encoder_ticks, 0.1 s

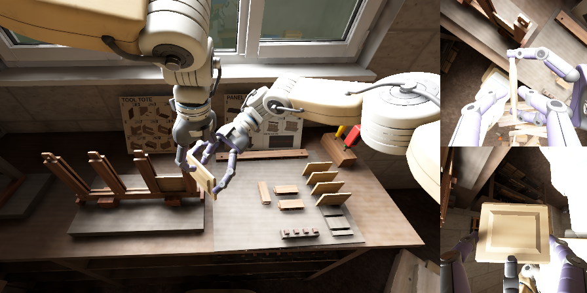R joints 92 2 -116 52 -26 74 -40, 373 44 384, -58 67 -46, -77 -64 2, 107, tips 0 -62 146, 0 62 147. L joints 127 -5 -114 88 -64 36 -46, 374 48 419, 1 2 -100, 65 -76 -1, 15, tips 0 15 146, 0 -17 146. Torso joints 711. Base. Head 0 46. Camera 98 -1 762, 69 0 -72, 0 -100 0
3090,2068,730,2639,1749,2893,1591,107,0,-62,146,0,62,147,3490,1986,746,3050,1314,2462,1523,15,0,15,146,0,-17,146,711,0,0,2048,2047,2569

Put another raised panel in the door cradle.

3091,2068,731,2641,1749,2892,1591,92,0,-52,148,0,46,149,3486,1986,747,3053,1316,2457,1526,5,0,9,146,0,-12,146,711,0,0,2048,2047,2569
